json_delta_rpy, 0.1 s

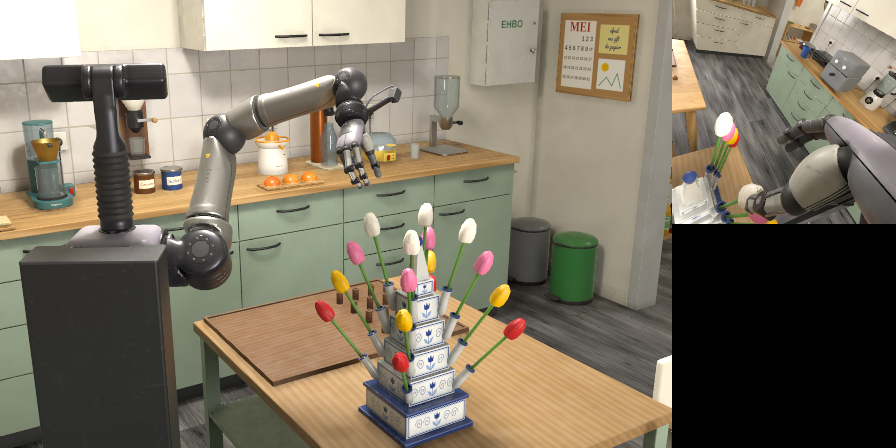R 50 -484 503, -16 -38 -91, -89 46 -3, 60, tips 13 3 105, 20 75 105, 5 76 105, -8 33 55. Base. Camera -1372 -389 833, 96 -2 -28, -2 -100 -1

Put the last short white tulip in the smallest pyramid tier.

{"done": true}
